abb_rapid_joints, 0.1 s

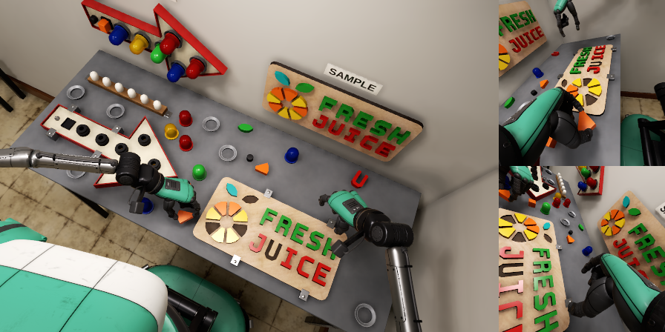R joints 47 75 -45 106 96 -59 -29, 477 -290 143, 0 0 -100, 64 77 0, 44, tips 15 6 125, 15 87 126, 7 43 74, -10 40 66, -21 39 60. L joints 69 65 -92 126 83 -37 5, 328 67 56, -27 -21 -94, -57 82 -1, 22, tips 15 -21 124, 15 -72 125, 6 -44 66, -10 -40 58, -21 -40 53. Torso joints 286. Base. Camera 158 -150 960, 39 12 -91, 43 -90 7
T_ROB_R: MoveAbsJ [47.4,75.1,-44.6,105.8,96.0,-58.5,-28.6], vmax, fine, tool0;
T_ROB_R: g_MoveTo 43.7;
T_ROB_R: Set_thumb [14.7,6.4,124.5];
T_ROB_R: Set_index [15.0,86.9,125.5];
T_ROB_R: Set_middle [6.6,43.2,73.9];
T_ROB_R: Set_ring [-9.9,40.4,66.2];
T_ROB_R: Set_little [-21.5,38.8,59.7];
T_ROB_L: MoveAbsJ [69.2,64.8,-92.0,125.6,83.2,-36.5,5.4], vmax, fine, tool0;
T_ROB_L: g_MoveTo 22.0;
T_ROB_L: Set_thumb [14.9,-20.8,124.0];
T_ROB_L: Set_index [14.8,-72.1,125.1];
T_ROB_L: Set_middle [6.4,-43.6,66.0];
T_ROB_L: Set_ring [-9.6,-40.2,58.4];
T_ROB_L: Set_little [-21.1,-39.7,53.2];
Set_torso [286.4];
Set_base [0.0,0.0,0.0];

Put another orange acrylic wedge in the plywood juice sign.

T_ROB_R: g_MoveTo 43.8;
T_ROB_R: Set_thumb [14.7,6.5,124.5];
T_ROB_R: Set_index [15.0,87.0,125.5];
T_ROB_R: Set_middle [6.6,44.0,73.3];
T_ROB_R: Set_ring [-9.9,40.7,66.1];
T_ROB_R: Set_little [-21.6,38.8,59.3];
T_ROB_L: MoveAbsJ [67.2,56.2,-91.6,124.6,64.8,-37.0,28.3], vmax, fine, tool0;
T_ROB_L: g_MoveTo 7.0;
T_ROB_L: Set_thumb [16.9,-40.8,119.0];
T_ROB_L: Set_index [17.4,-52.7,120.2];
T_ROB_L: Set_middle [6.4,-43.6,64.0];
T_ROB_L: Set_ring [-9.6,-41.1,57.4];
T_ROB_L: Set_little [-20.9,-40.1,52.6];
Set_base [0.0,0.1,0.0];
